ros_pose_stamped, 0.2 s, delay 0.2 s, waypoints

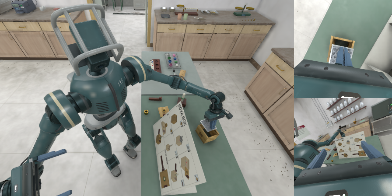R 328 -307 426, 34 94 -7, 91 -34 -22, 110. L 557 410 133, 30 -14 -94, -43 -90 0, 1. Base. Camera 582 -217 894, -47 48 -74, 70 71 2
right_pose: {position: {x: 0.3280, y: -0.3073, z: 0.4265}, orientation: {x: -0.640, y: -0.353, z: -0.512, w: 0.450}}
right_gripper: {position: 0.1100}
left_pose: {position: {x: 0.5572, y: 0.4099, z: 0.1332}, orientation: {x: 0.962, y: -0.215, z: 0.165, w: 0.037}}
left_gripper: {position: 0.0012}
base: {forward: 0.0000, left: 0.0000, turn_left: 0.000}

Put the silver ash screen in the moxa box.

left_pose: {position: {x: 0.5696, y: 0.4065, z: 0.1253}, orientation: {x: 0.961, y: -0.219, z: 0.166, w: 0.037}}
left_gripper: {position: 0.0003}
base: {forward: -0.0003, left: 0.0000, turn_left: 0.000}
